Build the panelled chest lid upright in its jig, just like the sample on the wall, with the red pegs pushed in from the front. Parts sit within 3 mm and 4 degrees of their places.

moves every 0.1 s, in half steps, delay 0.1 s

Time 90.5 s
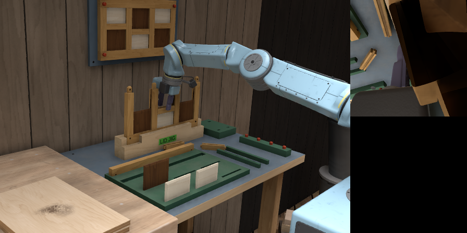C516 R494600603487598512431482570032e561551542

R518464483e546428515
R529462474
R532476466
R533482462
R541482458500502500500
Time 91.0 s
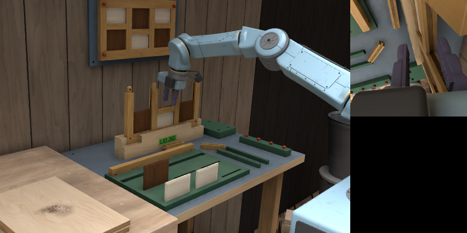C516 R499593597487598512431482570032e573534544

R551484451
R560490450500508500500
R569516463500524500500
R569546482502540501500
R561566505502548501500e522494505
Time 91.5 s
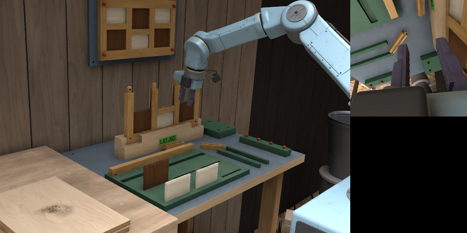C516 R514592585488598514438482576032e588515542

R551572518502552501500e506514513
R548578522502554501500
R546574521504552501497
R546574521504552501500
R544572520502550501500
